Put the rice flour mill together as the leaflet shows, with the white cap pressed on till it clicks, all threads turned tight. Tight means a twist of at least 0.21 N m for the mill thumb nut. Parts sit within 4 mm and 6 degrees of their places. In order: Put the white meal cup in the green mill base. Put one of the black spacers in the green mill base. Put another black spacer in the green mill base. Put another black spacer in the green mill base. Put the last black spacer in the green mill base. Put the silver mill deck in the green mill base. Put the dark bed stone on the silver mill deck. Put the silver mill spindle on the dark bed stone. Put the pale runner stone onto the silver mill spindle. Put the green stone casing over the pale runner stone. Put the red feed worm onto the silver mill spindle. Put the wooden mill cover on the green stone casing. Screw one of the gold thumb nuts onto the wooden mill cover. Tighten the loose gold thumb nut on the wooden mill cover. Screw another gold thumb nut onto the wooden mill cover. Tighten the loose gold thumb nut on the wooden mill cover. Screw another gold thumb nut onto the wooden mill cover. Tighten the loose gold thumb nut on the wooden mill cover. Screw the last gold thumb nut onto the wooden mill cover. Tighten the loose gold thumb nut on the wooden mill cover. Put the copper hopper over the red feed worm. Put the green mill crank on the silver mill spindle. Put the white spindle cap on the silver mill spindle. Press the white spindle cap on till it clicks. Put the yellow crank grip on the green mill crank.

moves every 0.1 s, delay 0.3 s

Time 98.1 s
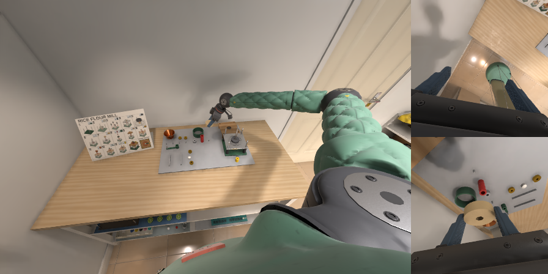C545 R511653437454588506488501401057e640568363 L318548285500600500589500545110e330500158 E474545

R550483480499493500500
R551485480500493500500
R548489482500494500500
R539497485500495500500
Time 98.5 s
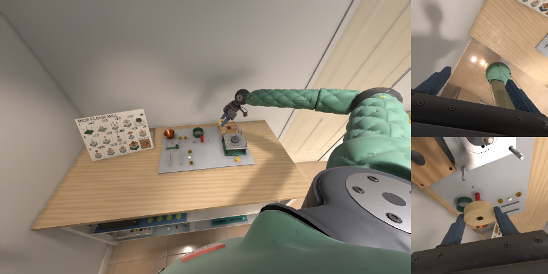C545 R533645429453588501498500400057e655563348 L318548285500600500589500545110e330500158 E474545

R526504489500496500500
R512504494
R503500498
hold
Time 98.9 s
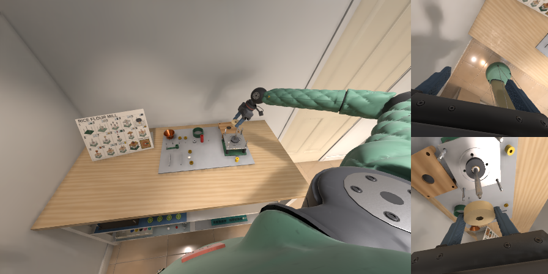C545 R551643423453588498506501400057e664560338 L318548285500600500589500545110e330500159 E474545

R500498499
hold
hold
R500497498
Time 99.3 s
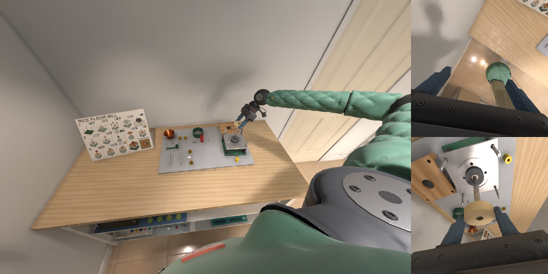C545 R553644422453588497507501400057e665560337 L318548285500600500589500545110e330500159 E474545

R499497498
hold
hold
hold
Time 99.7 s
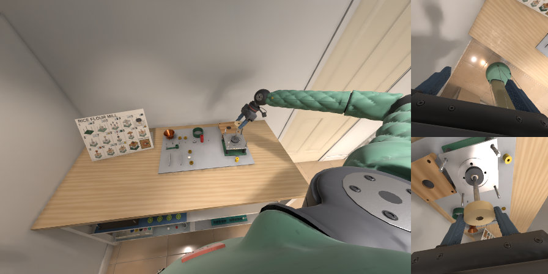C545 R553644422453588497507501400057e665560337 L318548285500600500589500545110e330500159 E474545

hold
R500502499
R500506499
R500509499500501500500
